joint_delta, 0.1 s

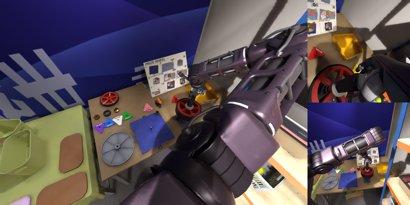R joints 28 113 -67 114 63 -61 122, 234 -549 284, 1 13 -99, -16 -98 -13, 50, tips 12 7 104, 20 70 105, 5 70 105, -9 35 51, -18 33 47. Torso joints 821. Base. Head -48 50. Camera 101 -62 758, 43 -48 -77, -74 -67 0

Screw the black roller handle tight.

R490550446495475720245499t500501500i500501500m500500500r501498503l500500501 B500500500
